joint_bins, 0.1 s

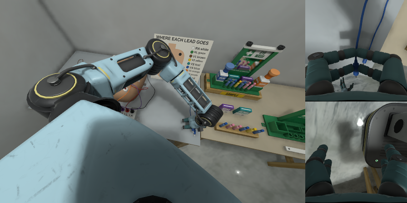R joints -43 7 0 58 -163 18 75, -52 -291 510, -5 0 -100, -5 100 0, 112, tips 19 -66 131, 19 66 131, -19 66 131, -19 -66 131. L joints 80 5 -116 92 -107 69 47, 375 -22 830, 8 8 -99, 68 -74 0, 0, tips 19 5 108, 19 -6 107, -19 -11 107, -19 10 107. Torso joints 759. Base. Head 40 62. Camera 100 41 1440, 36 30 -88, 64 -77 0

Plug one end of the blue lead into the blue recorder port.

128 128 128 128 128 128 128 255 128 128 128 128 128 128 128 128 128 128 128 128 129 122 131 122 134 141 150 0 128 128 128 128 128 128 128 128 128 128 128 128 128 128 128 128 128 128
